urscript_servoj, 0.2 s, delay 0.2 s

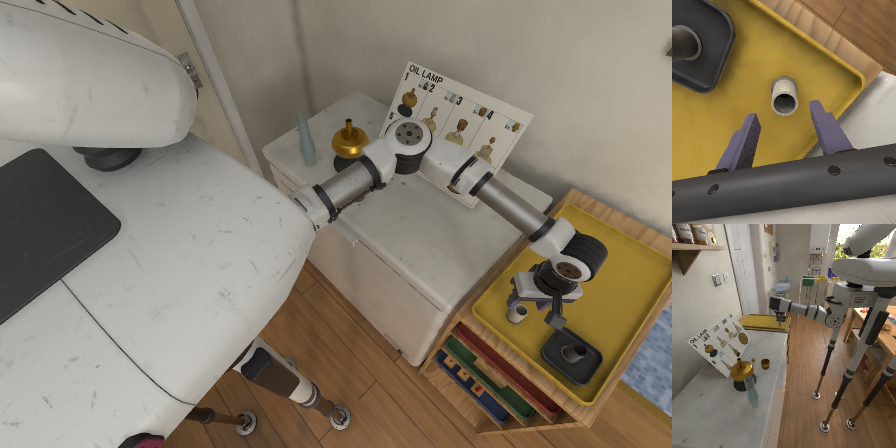R joints 12 99 103 88 80 78 -131, 570 -460 78, 0 0 -100, -56 83 0, 54. Torso joints 688. Base. Camera 131 -335 818, 40 42 -82, 62 -78 -9
servoj([0.2054, 1.7359, 1.7901, 1.5359, 1.3971, 1.3657, -2.2936])
rq_move(130)
set_torso([0.688])
set_base([0.000, 0.000, 0.0000])

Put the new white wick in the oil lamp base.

servoj([0.2175, 1.6838, 1.8368, 1.5420, 1.4476, 1.3068, -2.3088])
set_base([0.000, 0.000, -0.0001])
